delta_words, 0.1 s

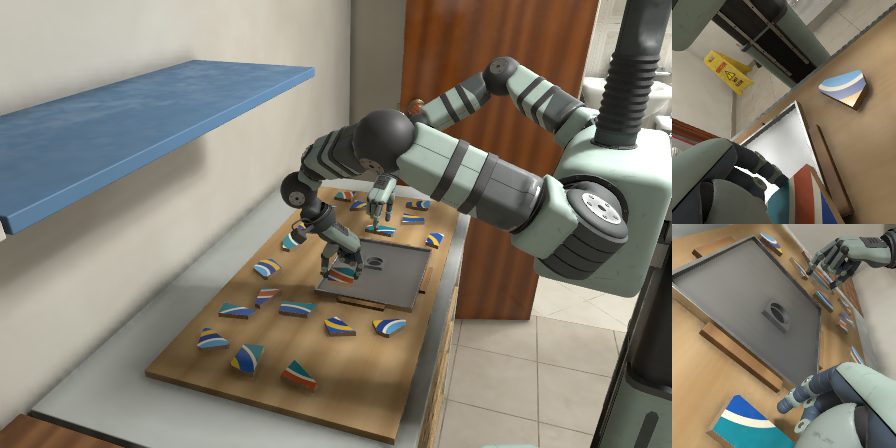R 118 595 1167, 0 100 0, -56 0 -83, 30, tips 13 10 105, 13 69 106, 5 36 62, -8 34 55. L 11 567 878, -9 100 1, -99 -9 -6, 32, tips 13 -9 104, 13 -69 105, 5 -38 53, -9 -36 47. Base. Camera 639, 0 46 89, 100 0 0

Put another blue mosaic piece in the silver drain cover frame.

R right 0 close 1t500500500i500500500m500500500r500500500 L left 5 down 4 away 18 cw 7 tipleft 1 close 15t501485498i501515498m500500500r500500500 B500500500
